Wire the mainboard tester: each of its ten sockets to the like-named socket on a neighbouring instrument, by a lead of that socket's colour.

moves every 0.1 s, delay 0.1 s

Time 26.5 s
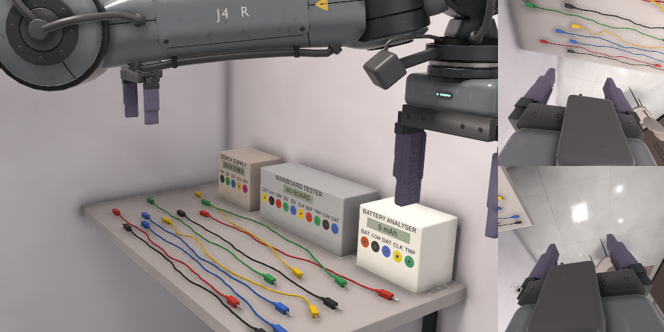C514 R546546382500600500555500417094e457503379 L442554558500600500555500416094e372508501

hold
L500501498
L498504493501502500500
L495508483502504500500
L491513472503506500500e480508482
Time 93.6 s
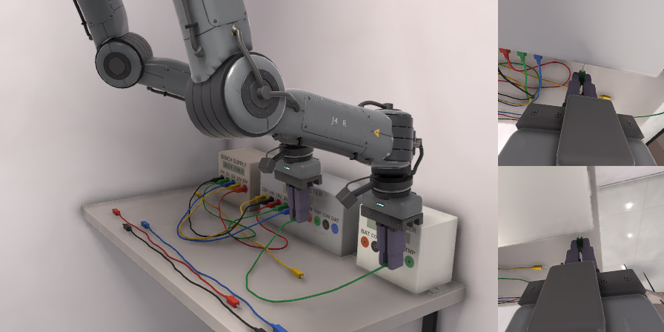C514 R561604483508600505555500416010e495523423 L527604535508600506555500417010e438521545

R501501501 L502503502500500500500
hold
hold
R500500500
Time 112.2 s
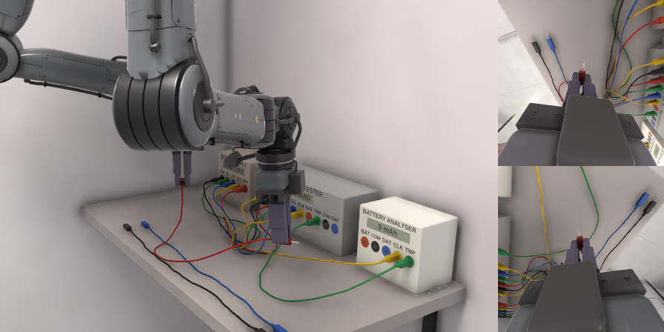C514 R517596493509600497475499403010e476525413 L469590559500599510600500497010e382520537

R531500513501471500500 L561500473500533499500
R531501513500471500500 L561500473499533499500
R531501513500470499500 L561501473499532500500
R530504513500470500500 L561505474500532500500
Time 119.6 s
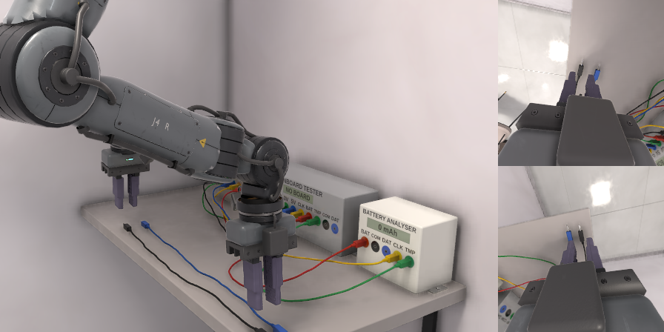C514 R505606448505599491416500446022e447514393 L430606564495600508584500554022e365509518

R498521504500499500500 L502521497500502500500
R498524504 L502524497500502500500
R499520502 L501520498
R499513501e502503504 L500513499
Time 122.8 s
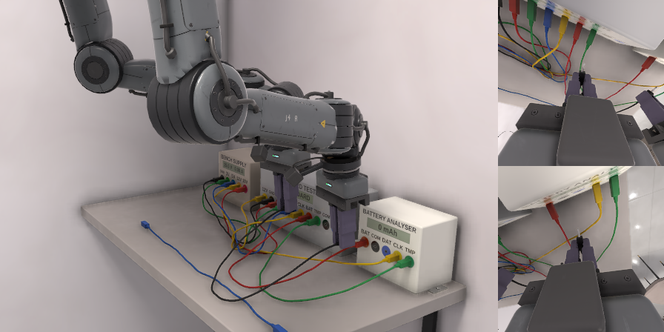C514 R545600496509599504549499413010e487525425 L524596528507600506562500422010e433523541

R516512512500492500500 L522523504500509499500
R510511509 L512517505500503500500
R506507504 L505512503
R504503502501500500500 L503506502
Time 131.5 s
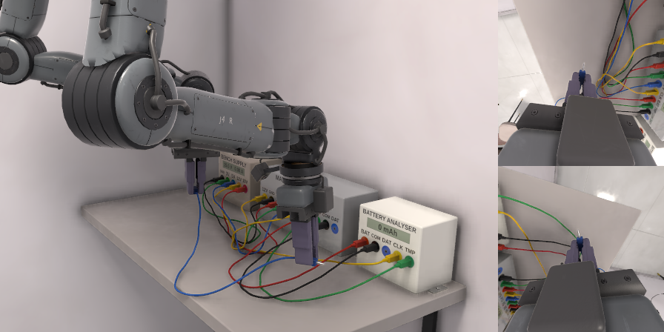C514 R526597472509600495458499409010e466523407 L477590543498599511599500512010e392522545

R524500520500470500500 L555500475499532500500
R525500520500470500500 L555500475499532499500
R525501520500470500500 L555500475500532499500
R524502520500470500500e523502518 L555501476500532500500
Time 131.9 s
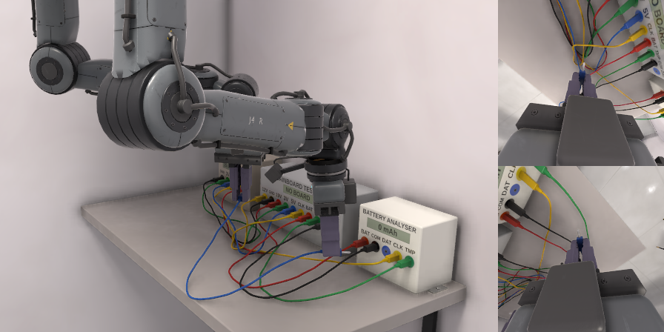C514 R537597482510600500504500400010e474525416 L502591532504599509593500463010e414525542

R524504519501471500500e526501518 L555506479499531500500
R524507518501473500500e526499518 L553512482499530500500
R522510517500478500500 L544520490500525500500e550488500
R519512516500484500500 L534525498500519499500e542486504
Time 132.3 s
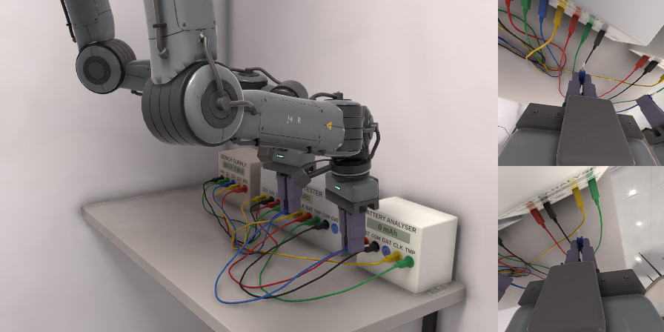C514 R548599490509600504546500411010e486525423 L526595523507600507566501425010e438521539

R515512512500492500500 L522523503499510499500
R511510507 L512518504499503500500
R506507504 L505512503
R503504502 L503506503
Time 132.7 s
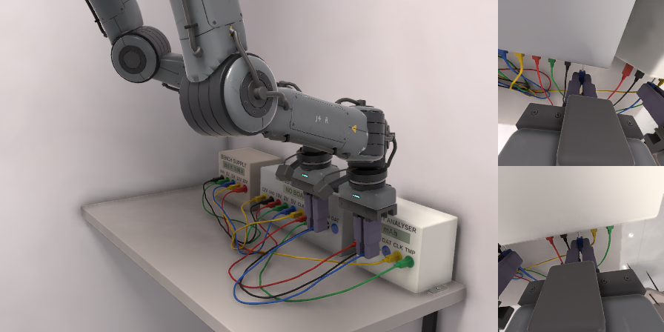C514 R554604495508600505555500416010e493523428 L535604524508600505555500416010e448517539

L501502501
hold
R500500500
hold
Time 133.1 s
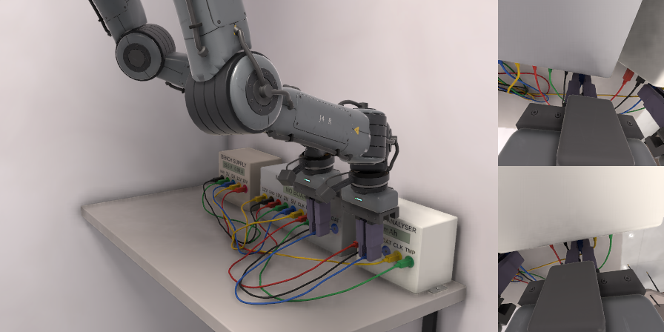C514 R554605495508600505555500416010e494523428 L535605524508600505555500417010e449517539

R501500501 L500500501
R504499503 L503500502
R507499505 L507500505
R512497508501500499500 L512498507500500499500
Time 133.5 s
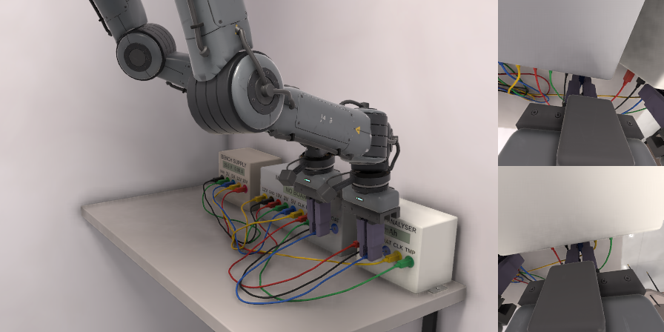C514 R556605496508600505555500416010e495523430 L536605525508600505555500417010e450516539

R515495511502500499500 L515496509501499498500
R519492514503501497500 L519493512501499497500
R523488517503501496500 L523491515501499496500
R526486519504501496500 L525488516502498495500
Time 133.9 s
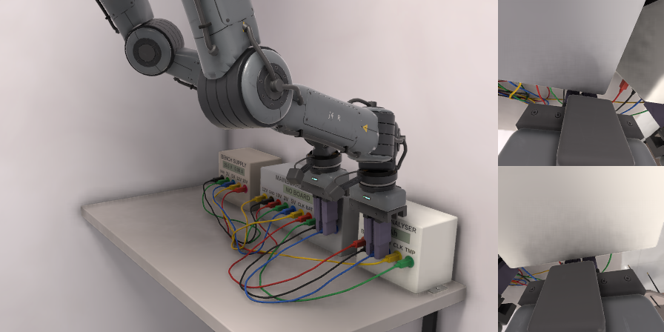C514 R559605498508600505554500416010e499521434 L539605527508600504556499417010e455514539

R530483522505500495500 L529486519503498494500
R531482523506501493500 L531485519
R533481524 L532484521
L533484521503498493500
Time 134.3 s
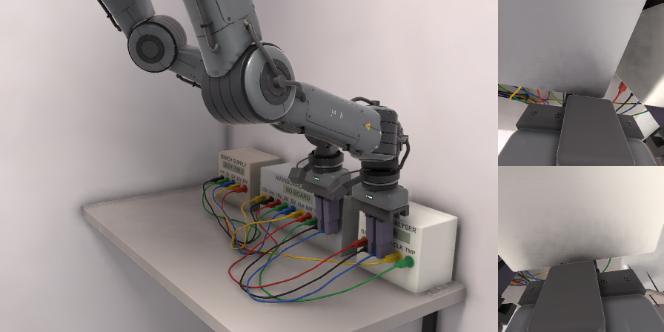C514 R559605498507600505555500416010e501520436 L540605527507600504555500417010e458512539

L532484520
R527484520506501494500 L527487517503498494500
R520488515504501495500 L520490513503499495500
R513492509503500496500 L513494508502499496500
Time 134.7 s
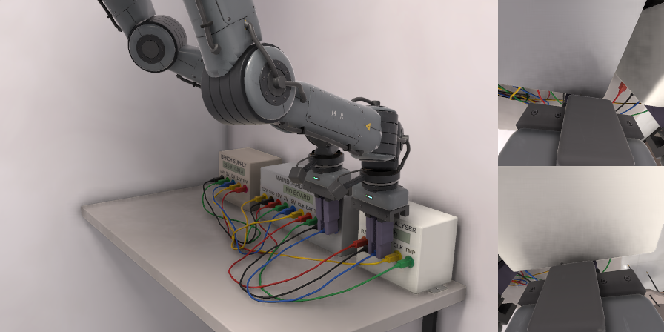C514 R559605498507600505555500416010e500521435 L540605527507600504555500417010e457513539

R507496505502500497500 L506497504502500497500
R502499501501500498500 L502500501501500498500
R498501499500500499500 L498501499500500500500
R497502498 L497502498
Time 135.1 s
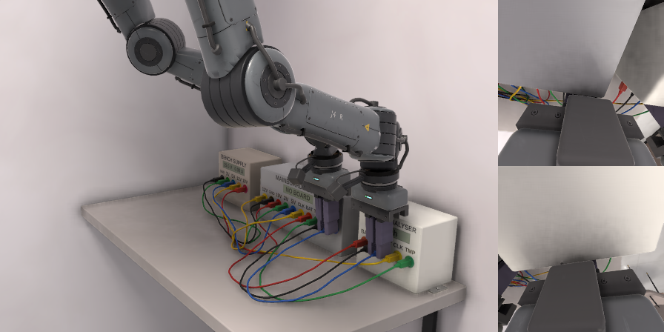C514 R559605498508600505555500416010e498522433 L540605527508600505555500417010e454514539

hold
hold
R499501499500500501510 L499501499500500501510
R500500500500500501508 L500500500500500500508
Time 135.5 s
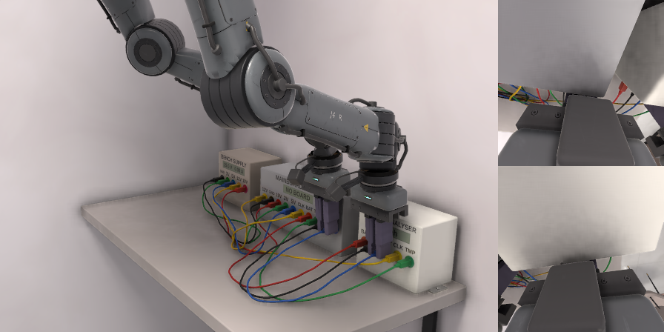C514 R559605498509599506555500416010e498522432 L540605527508599506555500417010e454514539

R500500500 L500500500
hold
L500500500
R499498500 L500498500
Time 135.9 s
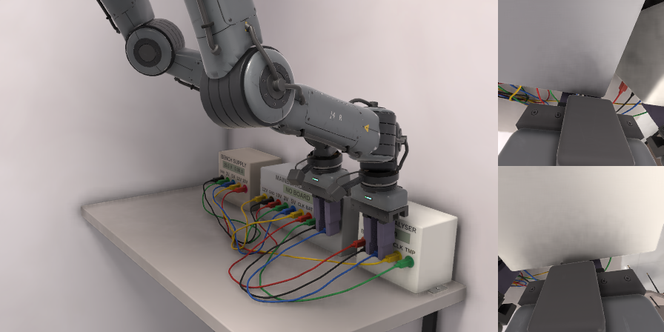C514 R559605498508600505555500416018e498522433 L540605527509599506555500417018e454515539

R496493497 L496493497
R490487492 L489487494
R481478482 L477478491
R476471473500500500522 L466471490500500501522
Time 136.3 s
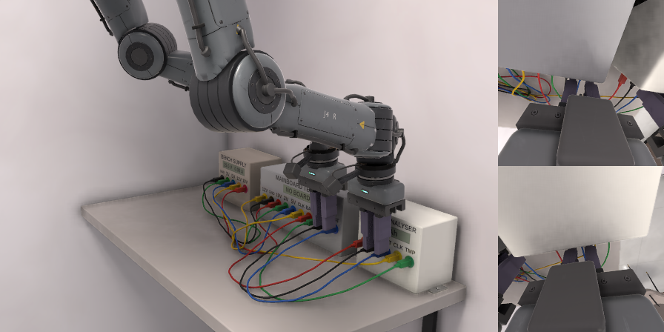C514 R555599494508599506555500416018e491524428 L535599525509599505555500417018e445519540

R477474467 L460474492
R481479466 L462479496500500500500
R487485473 L470485499
R491491483 L480491499
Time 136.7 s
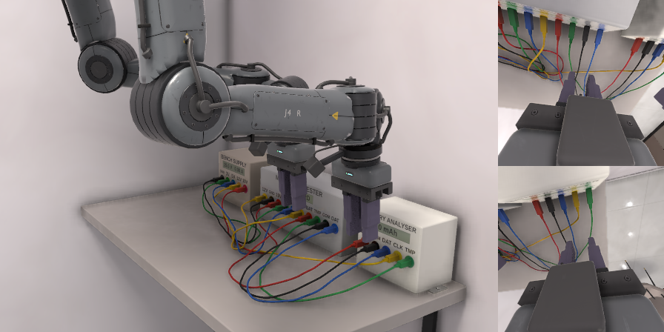C514 R546589481508599506555500416040e475525421 L519589523509599505555499417038e427524540

R496495491 L490495500
R498498495 L495498500
R499499498
hold
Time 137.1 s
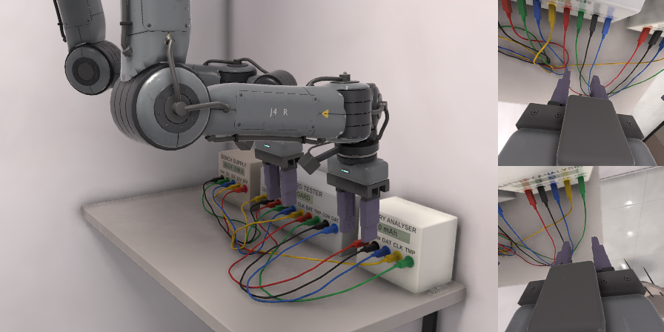C514 R545588478508600506555500416040e472525420 L515588523508600505555500417040e424525540

hold
hold
hold
hold
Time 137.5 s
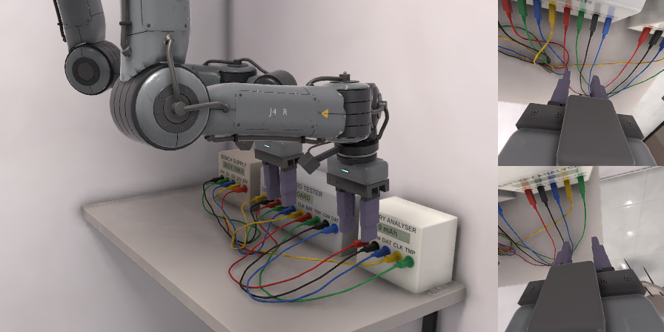C514 R545588478508600505555500416040e472525420 L516588523508600505555500417040e424525540

hold
hold
hold
hold
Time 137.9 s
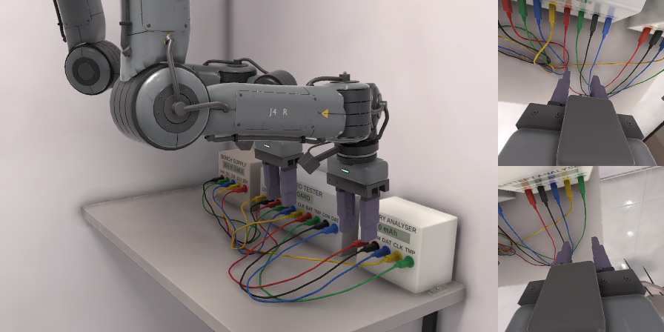C514 R545588478508600505555500416040e472525420 L516588523508600505555500417040e424525540

done
